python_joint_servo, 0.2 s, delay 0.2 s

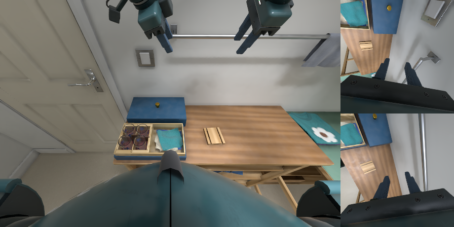R joints 121 48 -90 100 -86 91 -39, 510 -218 440, 46 3 -89, 89 1 46, 42. L joints 125 26 -99 92 -74 64 -27, 515 7 442, 44 -38 -82, 88 0 47, 42. Torso joints 451. Base. Head 0 48. Camera 108 1 557, 67 0 -74, 0 -100 0
right.servo_j([2.110, 0.842, -1.569, 1.737, -1.506, 1.584, -0.680])
right.gripper.move(0.042)
left.servo_j([2.187, 0.457, -1.721, 1.613, -1.288, 1.124, -0.478])
left.gripper.move(0.042)
torso.move(0.451)
base.move(0.000, 0.000, 0.000)
head.move(0.002, 0.839)

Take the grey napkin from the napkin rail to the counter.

right.servo_j([2.110, 0.844, -1.569, 1.737, -1.505, 1.584, -0.682])
left.servo_j([2.187, 0.455, -1.721, 1.613, -1.288, 1.124, -0.478])
base.move(0.000, -0.021, 0.000)
